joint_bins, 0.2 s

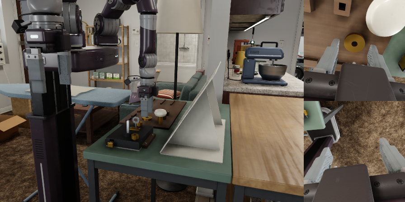R joints 66 11 23 115 1 31 -67, 190 -478 248, 1 1 -100, 0 -100 -1, 94. L joints -36 47 27 106 -5 0 36, 311 3 44, 0 0 -100, -10 -100 0, 58. Torso joints 874. Base. Camera 532 -983 352, -19 95 -25, 98 20 1

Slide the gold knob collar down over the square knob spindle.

128 133 120 133 128 126 128 255 128 128 146 110 129 128 127 156 128 128 128 128
